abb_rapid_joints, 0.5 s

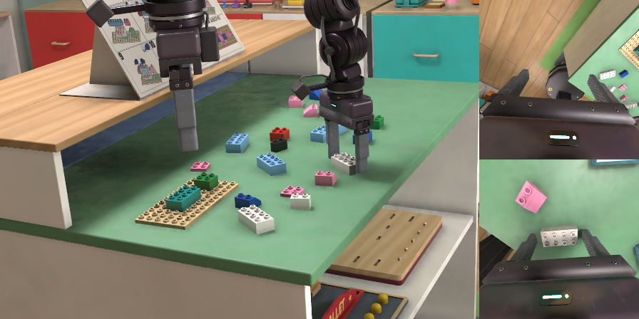R joints 82 55 -114 118 -64 -18 114, 339 -220 21, 0 0 -100, 58 -81 0, 84. L joints 126 46 -128 97 -76 22 151, 492 282 246, 0 0 -100, 26 -97 0, 110. Torso joints 717. Base. Camera 241 1167 519, 20 -92 -33, -98 -18 -8
T_ROB_R: MoveAbsJ [81.7,55.3,-114.3,117.8,-64.3,-17.9,113.7], vmax, fine, tool0;
T_ROB_R: g_MoveTo 84.1;
T_ROB_L: MoveAbsJ [125.6,46.1,-128.0,97.4,-76.2,22.5,150.7], vmax, fine, tool0;
T_ROB_L: g_MoveTo 110.0;
Set_torso [716.6];
Set_base [0.0,0.0,0.0];

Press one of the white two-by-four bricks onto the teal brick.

T_ROB_R: MoveAbsJ [81.0,55.2,-114.3,117.2,-63.6,-18.4,113.5], vmax, fine, tool0;
T_ROB_R: g_MoveTo 44.1;
Set_base [0.0,-0.2,0.0];
